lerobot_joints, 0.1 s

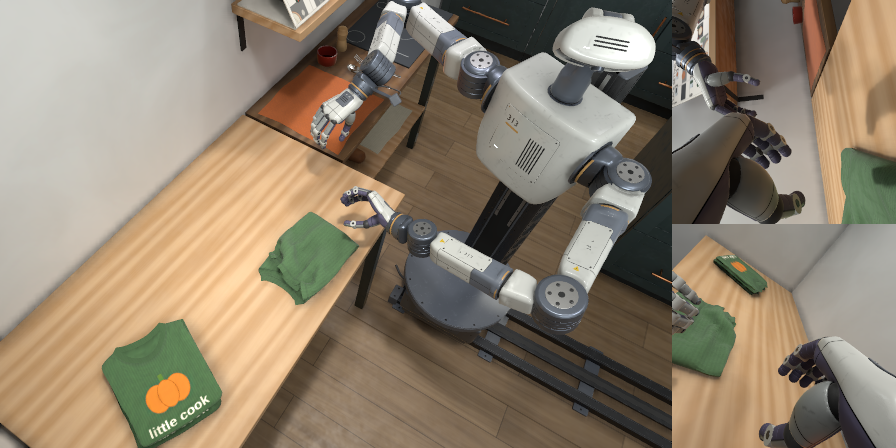R joints 78 97 -75 138 -124 52 -129, 454 -348 993, 26 1 -97, 96 5 26, 57, tips 15 10 125, 21 82 125, 4 83 125, -12 83 122, -28 85 109. L joints 81 22 -102 99 -10 0 29, 527 -163 924, 65 -59 -48, 55 80 -25, 41, tips 15 -19 125, 21 -75 126, 4 -75 126, -13 -75 121, -28 -77 109. Torso joints 637. Base. Camera 1024 351 1917, -37 -42 -83, -81 59 7
{"right_j1.pos": 78.3, "right_j2.pos": 97.2, "right_j3.pos": -74.9, "right_j4.pos": 137.8, "right_j5.pos": -124.1, "right_j6.pos": 52.5, "right_j7.pos": -129.2, "right_grip.pos": 60, "right_thumb_x.pos": 15.0, "right_thumb_y.pos": 10.1, "right_thumb_z.pos": 124.7, "right_index_x.pos": 21.5, "right_index_y.pos": 82.3, "right_index_z.pos": 125.4, "right_middle_x.pos": 3.6, "right_middle_y.pos": 82.8, "right_middle_z.pos": 125.0, "right_ring_x.pos": -12.3, "right_ring_y.pos": 83.0, "right_ring_z.pos": 121.8, "right_little_x.pos": -27.7, "right_little_y.pos": 85.4, "right_little_z.pos": 109.0, "left_j1.pos": 81.3, "left_j2.pos": 22.0, "left_j3.pos": -102.0, "left_j4.pos": 99.0, "left_j5.pos": -9.8, "left_j6.pos": -0.3, "left_j7.pos": 29.4, "left_grip.pos": 43, "left_thumb_x.pos": 14.7, "left_thumb_y.pos": -18.8, "left_thumb_z.pos": 124.6, "left_index_x.pos": 21.1, "left_index_y.pos": -75.0, "left_index_z.pos": 125.6, "left_middle_x.pos": 4.0, "left_middle_y.pos": -75.4, "left_middle_z.pos": 125.5, "left_ring_x.pos": -12.5, "left_ring_y.pos": -75.4, "left_ring_z.pos": 121.3, "left_little_x.pos": -27.9, "left_little_y.pos": -77.1, "left_little_z.pos": 109.1, "t1.pos": 636.5, "forward.pos": 0.0, "left.pos": 0.0, "turn_left.pos": 0.0}

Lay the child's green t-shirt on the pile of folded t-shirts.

{"right_j1.pos": 78.3, "right_j2.pos": 97.2, "right_j3.pos": -75.0, "right_j4.pos": 137.8, "right_j5.pos": -124.2, "right_j6.pos": 52.5, "right_j7.pos": -129.2, "right_grip.pos": 60, "right_thumb_x.pos": 15.2, "right_thumb_y.pos": 10.4, "right_thumb_z.pos": 124.8, "right_index_x.pos": 21.5, "right_index_y.pos": 82.4, "right_index_z.pos": 125.4, "right_middle_x.pos": 3.5, "right_middle_y.pos": 82.8, "right_middle_z.pos": 124.9, "right_ring_x.pos": -12.3, "right_ring_y.pos": 83.1, "right_ring_z.pos": 121.8, "right_little_x.pos": -27.7, "right_little_y.pos": 85.6, "right_little_z.pos": 109.0, "left_j1.pos": 80.2, "left_j2.pos": 21.9, "left_j3.pos": -101.0, "left_j4.pos": 96.9, "left_j5.pos": -13.2, "left_j6.pos": 5.7, "left_j7.pos": 25.7, "left_grip.pos": 43, "left_thumb_x.pos": 14.8, "left_thumb_y.pos": -18.6, "left_thumb_z.pos": 124.6, "left_index_x.pos": 21.0, "left_index_y.pos": -75.2, "left_index_z.pos": 125.7, "left_middle_x.pos": 4.1, "left_middle_y.pos": -74.7, "left_middle_z.pos": 125.6, "left_ring_x.pos": -12.5, "left_ring_y.pos": -75.4, "left_ring_z.pos": 121.3, "left_little_x.pos": -27.8, "left_little_y.pos": -77.3, "left_little_z.pos": 109.0, "t1.pos": 636.5, "forward.pos": 0.0, "left.pos": 0.0, "turn_left.pos": 0.0}
